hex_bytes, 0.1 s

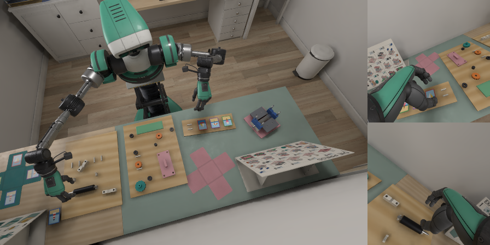R -553 846 75, 1 100 -3, 26 -3 -97, 43, tips 15 18 124, 24 76 126, 7 75 125, -10 40 66, -22 39 59. L 33 808 498, -31 95 -8, -26 0 97, 43, tips 15 -17 125, 24 -76 125, 6 -76 126, -10 -40 66, -21 -39 59. Base. Camera 1021, -3 90 43, 100 4 0

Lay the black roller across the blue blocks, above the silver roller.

8008008008008008008E58008008008008008008008008008008008008008008008008008008008008008C58008008008008008008008008008008008008008008007F77C97EB
